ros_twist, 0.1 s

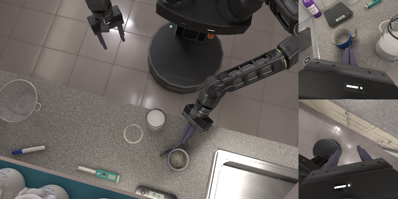R 432 -329 159, 14 11 -98, 65 -76 0, 66. L 723 40 41, 72 -15 -68, -54 -74 -41, 2. Camera 799 -90 968, -21 -5 -98, -25 97 0

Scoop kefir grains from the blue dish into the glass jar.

right_twist: {linear: {x: 0.000, y: 0.000, z: 0.000}, angular: {x: 0.00, y: 0.00, z: 0.00}}
right_gripper: {position: 0.066}
left_twist: {linear: {x: 0.013, y: 0.013, z: 0.001}, angular: {x: 0.00, y: 0.00, z: 0.00}}
left_gripper: {position: 0.000}
